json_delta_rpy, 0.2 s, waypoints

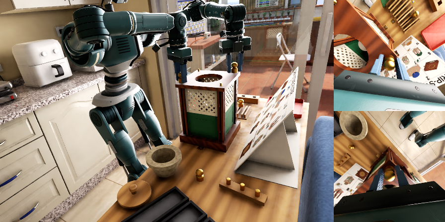R 422 -85 285, -1 1 -100, -84 54 1, 34. L 584 73 283, 0 0 -100, 81 58 0, 34. Base. Camera 826 -792 536, -52 74 -43, 85 52 -12

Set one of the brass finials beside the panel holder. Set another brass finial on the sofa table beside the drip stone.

{"right": {"position": {"x": 0.3, "y": 0.3, "z": 0.4}, "rotation": {"roll": -0.5, "pitch": 0.3, "yaw": -29.1}}, "left": {"position": {"x": 0.5, "y": 0.2, "z": -0.1}, "rotation": {"roll": -0.2, "pitch": -0.2, "yaw": -28.5}}, "base": {"forward": -0.1, "left": -0.1, "turn_left": 0.0}}
